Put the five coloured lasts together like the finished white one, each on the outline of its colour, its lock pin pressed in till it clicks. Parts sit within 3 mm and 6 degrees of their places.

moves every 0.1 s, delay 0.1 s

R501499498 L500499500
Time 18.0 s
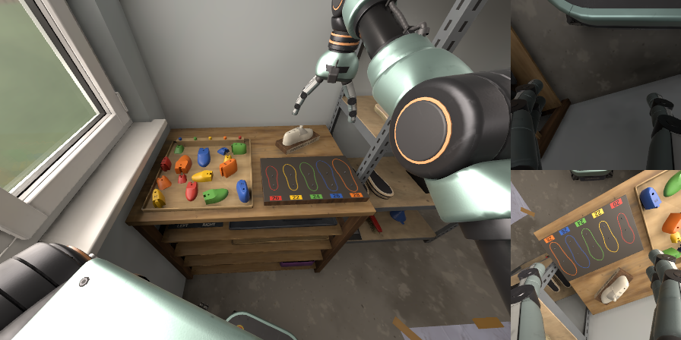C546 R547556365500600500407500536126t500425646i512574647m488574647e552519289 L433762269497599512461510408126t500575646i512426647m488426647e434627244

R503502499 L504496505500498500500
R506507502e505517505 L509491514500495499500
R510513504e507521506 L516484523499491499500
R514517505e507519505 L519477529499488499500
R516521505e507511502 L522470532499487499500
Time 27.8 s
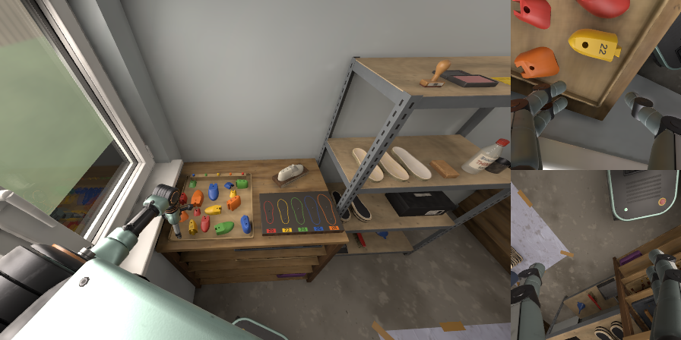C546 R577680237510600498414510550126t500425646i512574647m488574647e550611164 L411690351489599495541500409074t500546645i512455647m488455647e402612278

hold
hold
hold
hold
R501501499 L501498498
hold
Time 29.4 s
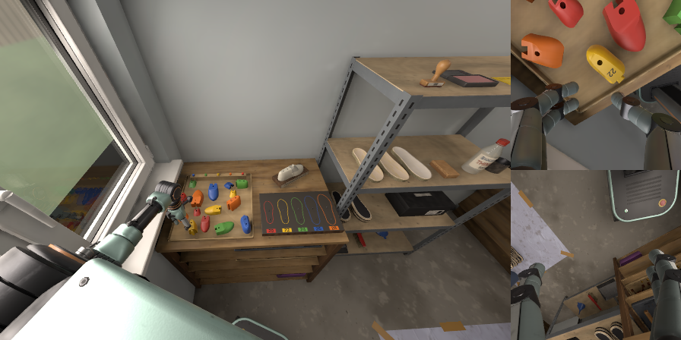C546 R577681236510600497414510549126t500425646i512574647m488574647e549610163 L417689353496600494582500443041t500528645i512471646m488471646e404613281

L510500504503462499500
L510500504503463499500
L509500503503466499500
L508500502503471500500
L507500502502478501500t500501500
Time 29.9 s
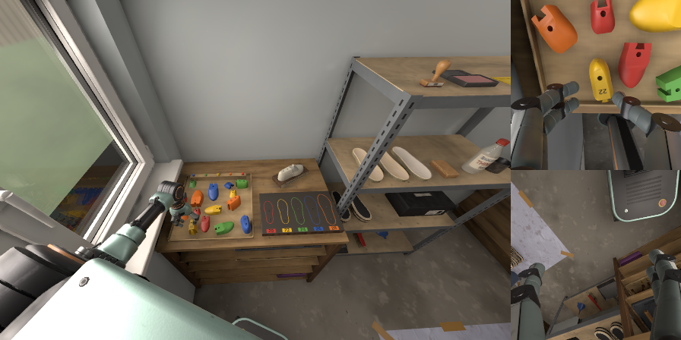C546 R577681236510600497414510549126t500425646i512574647m488574647e549610163 L422689356501600498600500505041t500530645i512471647m488471647e406614281

L506501502502485500500
L503501501501491500500
hold
hold
L500505499
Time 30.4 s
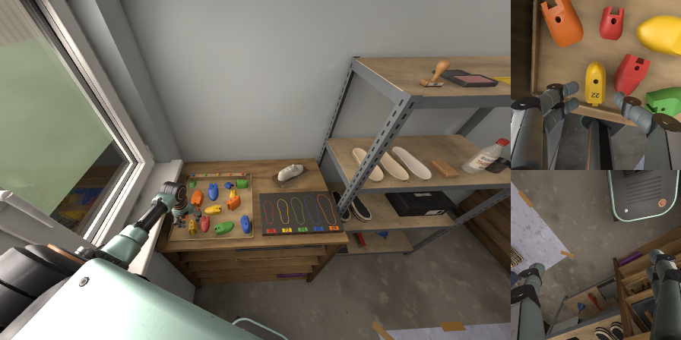C546 R577681236510600497414510549126t500425646i512574647m488574647e549610163 L424690357500600500597500525042t500530645i512471647m488471647e407615281

L500512499
L501517499
L500517500
L500513500
L500508499
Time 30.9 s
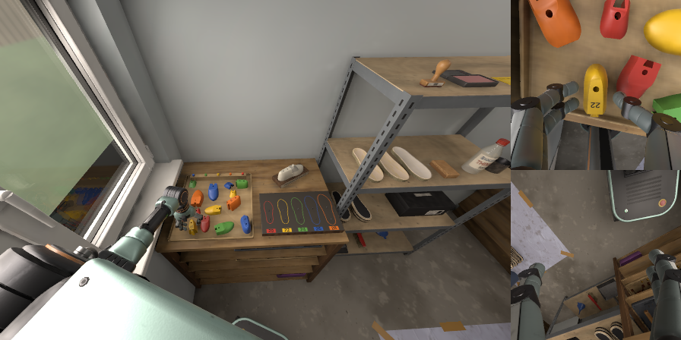C546 R577681236510600497414510549126t500425646i512574647m488574647e549610163 L424698357500600500597500525042t500530645i512471647m488471647e411617282

L501504499
hold
L500499499
hold
Lt500496500i500505500m500505500
hold
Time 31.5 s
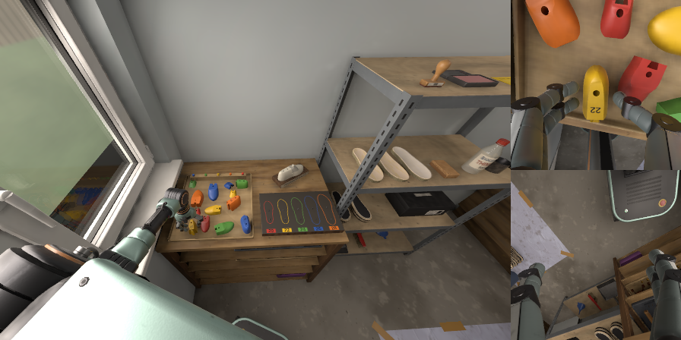C546 R577681236510600497414510549126t500425646i512574647m488574647e549610163 L424699357500600500597500525041t500530645i512472647m488472647e412617282

Lt500496500i500505500m500505500
Lt500496500i500505500m500505500
Lt500496500i500505500m500505500
Lt500496500i500505500m500506500
Lt500500501i500501500m500501500
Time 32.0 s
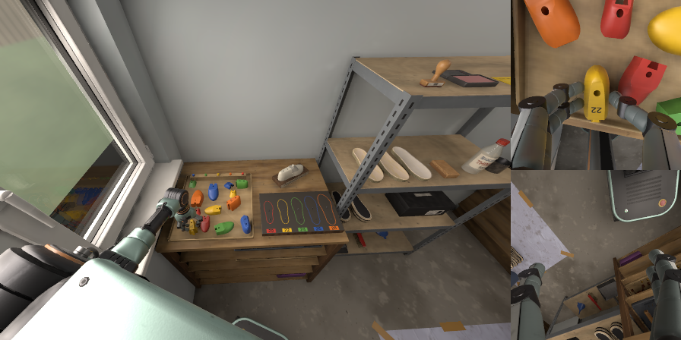C546 R577681237510600497414510549126t500425646i512574647m488574647e549610163 L424699357500600500597500525029t500525646i512479647m488478647e412617282

Lt500493498i500506498m500506498
Lt500485495i500511496m500511496
Lt500480492i500515495m500515495
Li500514495m500515495
L501494499t500481493i500515495m500516495
L502488498
L506481492
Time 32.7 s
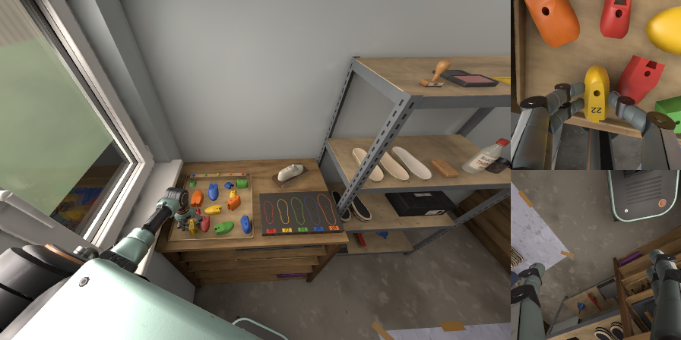C546 R577681236510600497414510549126t500425646i512574647m488574647e549610163 L424697357500600500597500525026t500523645i512480646m488480647e411617281

L511477484500503500500
L516477479500516500500
L519479476500529500500
L522481472500538500500
L525481469500542500500
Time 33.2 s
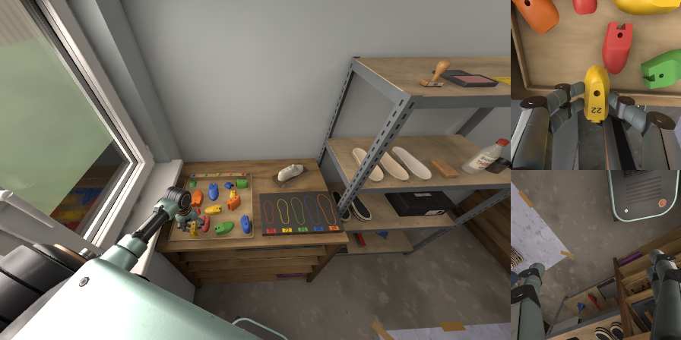C546 R577681237510599497414510549126t500425646i512574647m488574647e549610163 L432686346500600501599500489026t500523645i512480646m488480647e405616272

L526482468499543500500
L525483468499542500500
L523486471499539500500
L521488474500534500500
L517492479500525500500
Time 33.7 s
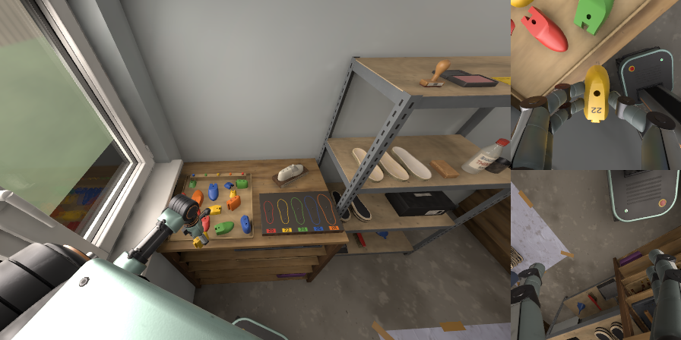C546 R577681237510600497414510549126t500425646i512574647m488574647e549610163 L444679332500600500571501429026t500523645i512480646m488480647e406618262

L513495483499517500500
L508498490499509500500
hold
L500499500
hold
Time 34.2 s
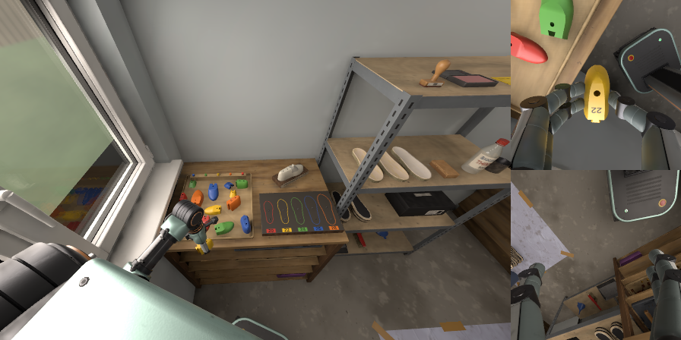C546 R577681237510600497414510549126t500425646i512574647m488574647e549610163 L448677326500600500554500416026t500523645i512480646m488480647e410620256

hold
hold
B502497498
B508490493
B516479486
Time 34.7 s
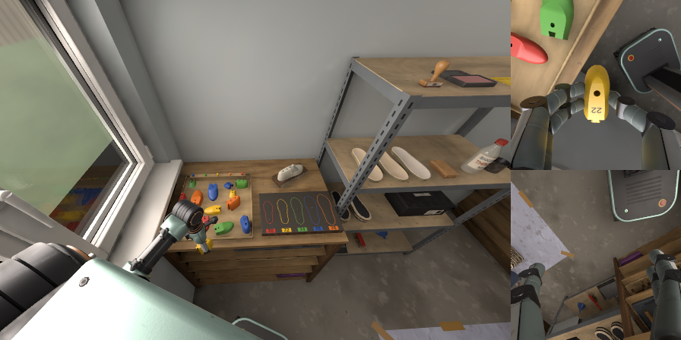C546 R577680237510599497414510549126t500425646i512574647m488574647e551610163 L449677326500600500554500416026t500523645i512480646m488480647e412620257

B523468479
B530458473
B534453469
B536449466
B537448466
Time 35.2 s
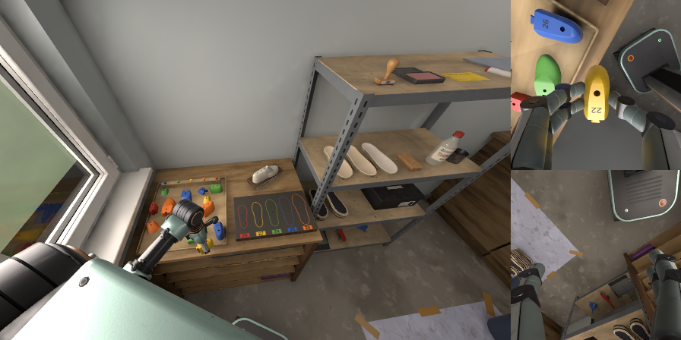C546 R577681236509600497414510549126t500425646i512574647m488574647e550610162 L448677326500600500554500416026t500523645i512480646m488480647e410621256

B535452468
B531457471
B525464476
B519473481
B512484489
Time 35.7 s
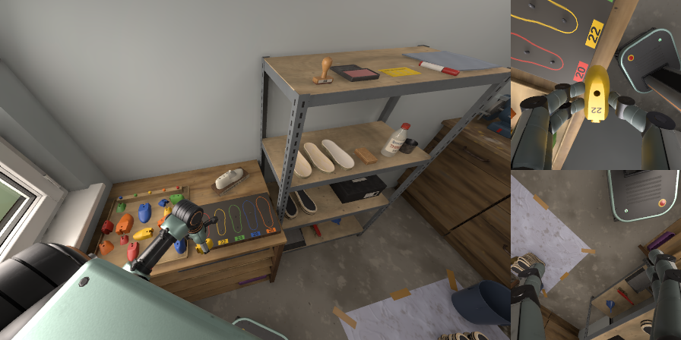C546 R576681236509600497414509549126t500425646i512574647m488574647e547610162 L447677325499600500554500416026t500523645i512480646m488480647e406620255

hold
hold
hold
hold
hold
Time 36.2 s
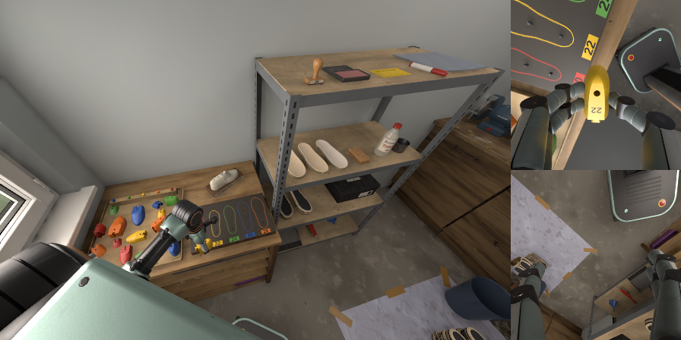C546 R577680237510599497414510549126t500425646i512574647m488574647e551610163 L449677326500600500554500416026t500523645i512480646m488480647e411620257

hold
hold
hold
hold
L499501503500508500500
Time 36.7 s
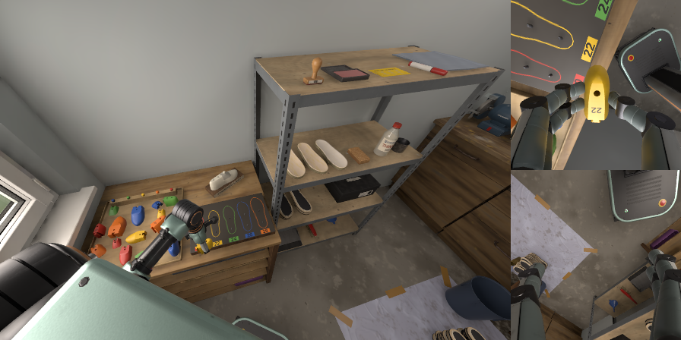C546 R577681237510600497414510549126t500425646i512574647m488574647e549610163 L448677326500600500554500416026t500523645i512480646m488480647e410620257

L501502507500517500500
L503503511500524500500
L503504514500530500500
L503505516500535500500
L503506517500539500500
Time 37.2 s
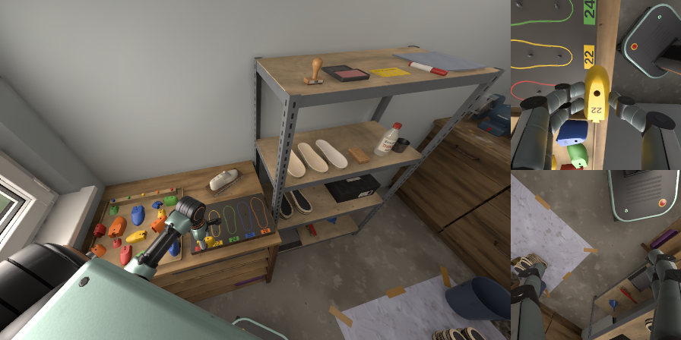C546 R577681237510600497414510549126t500425646i512574647m488574647e549610163 L449680332500600500510500401026t500523645i512480646m488480647e414622261

L503507518501541500500
L503507519501542500500
L503506518500541500500
L503506518500541500500
L503506518500541500500
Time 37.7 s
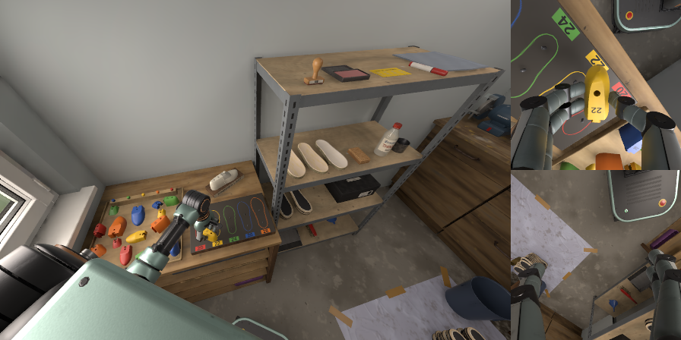C546 R577681237510600497414510549126t500425646i512574647m488574647e549610163 L451684342500600500439500421026t500523645i512480646m488480647e421624269

L503506517500540500500
L503505515500536500500
L502505514501532500500
L502505513501523500500
L502506511500515500500
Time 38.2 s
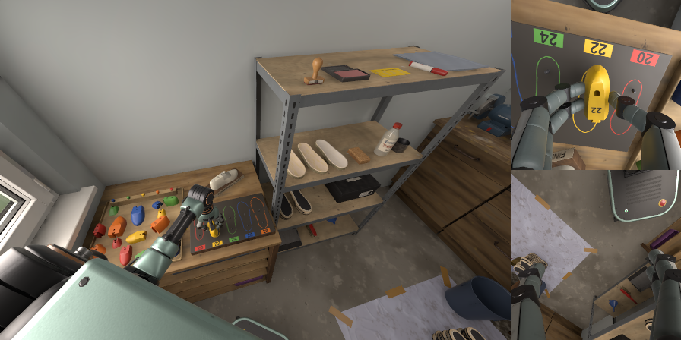C546 R577681236510600497414510549126t500425646i512574647m488574647e549610163 L452687350500600500405500469026t500523645i512480646m488480647e426624275

L501503507
hold
hold
L500499498
hold
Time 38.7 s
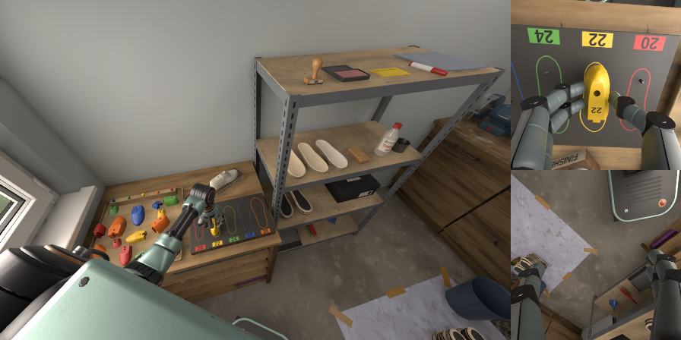C546 R577681236510600497414510549126t500425646i512574647m488574647e549610163 L452688352500600500403500475026t500523645i512480646m488480647e427624277

hold
L501500499501502500500
L502501500501504499500
L502503499
L501504500501502499500
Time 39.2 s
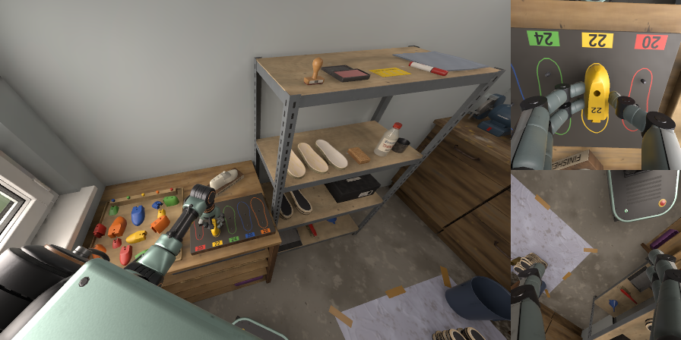C546 R577681236510600497414510549126t500425646i512574647m488574647e549610163 L453689352501600501403501478026t500523645i512480646m488480647e427624277

L501505499
L500504499500500500500
L500504499
L500505500
L500504499
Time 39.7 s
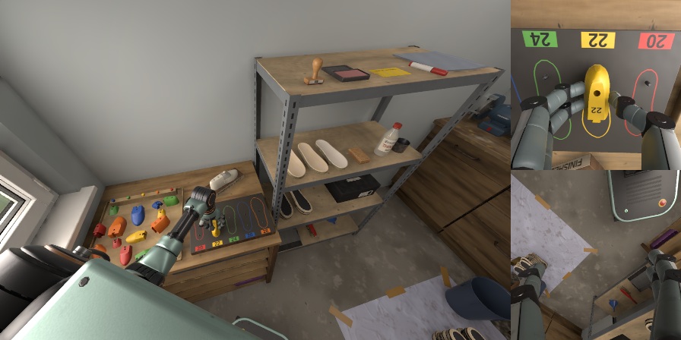C546 R577681236510600497414510549126t500425646i512574647m488574647e549610163 L453692352501600501402501479026t500523645i512480646m488480647e428624277

L500501499
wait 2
Lt500488496i500509498m500510497
Lt500498500i500502500m500502500
Lt500501500i500499500m500499500
Lt500502500i500498500m500498500
Lt500503500i500497500m500497500
Lt500506500i500493500m500492500
Lt500510500i500489500m500488500
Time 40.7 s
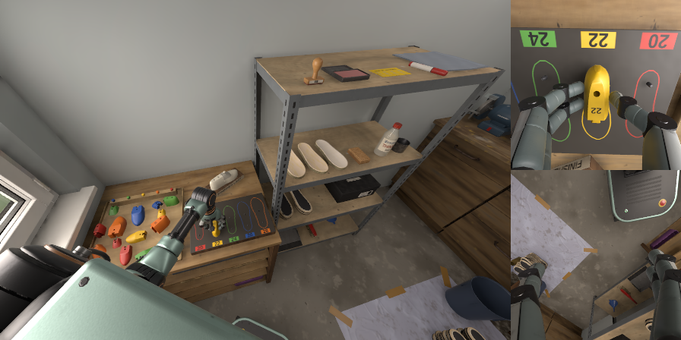C546 R577681236510600497414510549126t500425646i512574647m488574647e549610163 L453693352501600501402501479033t500526645i512477647m488476647e428625277

Lt500507500m500491499
Lt500504500
hold
hold
L500498500
hold
